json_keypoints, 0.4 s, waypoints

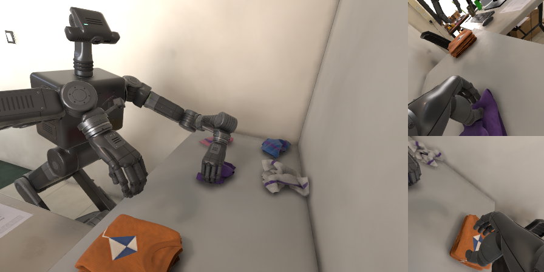R 478 -230 963, 0 0 -100, 100 8 0, 50, tips 15 14 124, 21 79 125, 4 79 125, -12 79 122, -28 81 110. L 552 108 820, 1 1 -100, -7 100 1, 18, tips 15 -28 125, 21 -61 125, 4 -60 125, -12 -61 122, -28 -63 109. Base. Camera 827 -562 1304, -38 83 -40, 89 45 9
{"right": {"points": [478.1, -230.5, 1082.8, 443.0, -233.2, 962.9, 512.5, -227.5, 962.7], "thumb": [15.3, 14.4, 124.4], "index": [21.1, 79.1, 125.2], "middle": [3.8, 79.1, 125.2], "ring": [-12.5, 79.3, 121.8], "little": [-27.9, 81.5, 109.6]}, "left": {"points": [550.6, 107.3, 940.3, 550.2, 127.1, 820.5, 552.9, 89.6, 820.2], "thumb": [14.8, -28.1, 124.7], "index": [21.0, -61.4, 125.3], "middle": [3.9, -60.2, 125.4], "ring": [-12.5, -60.8, 121.9], "little": [-27.6, -63.0, 109.5]}, "base": [0.0, 0.0, 0.000]}

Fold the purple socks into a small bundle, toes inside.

{"right": {"points": [478.2, -230.8, 1082.8, 443.2, -233.4, 962.9, 512.6, -227.8, 962.7], "thumb": [15.0, 13.8, 124.6], "middle": [3.9, 78.7, 125.1], "ring": [-12.4, 78.7, 121.9], "little": [-27.8, 81.6, 109.5]}, "left": {"points": [550.8, 109.1, 937.1, 550.7, 119.8, 817.1, 552.2, 99.3, 817.0], "thumb": [15.2, -32.8, 124.4], "index": [21.0, -53.6, 125.5], "middle": [3.9, -53.1, 125.6], "ring": [-12.5, -52.8, 121.9], "little": [-27.8, -54.6, 109.5]}, "base": [-0.1, 0.0, 0.000]}
